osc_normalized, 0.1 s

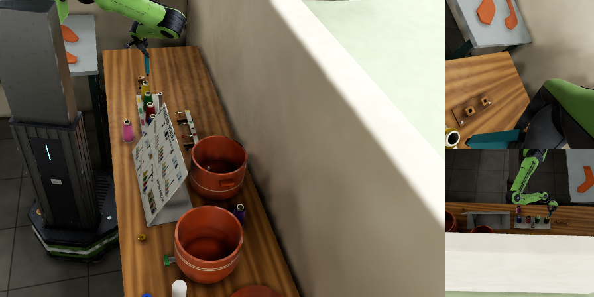R 324 -331 280, 21 -37 -90, 82 56 -4, 7, tips 15 28 124, 16 55 125, 6 45 63, -10 42 56. Camera -1374 -693 1316, 73 -3 -69, 5 -99 9

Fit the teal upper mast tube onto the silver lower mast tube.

[-0.012, -0.011, 0.000, 0.000, 0.000, -0.009, 1.00, 0.000, 0.000, 0.000, 0.000, 0.000, 0.000, 0.000, 0.000, 0.000, 0.000, 0.000, 0.000]
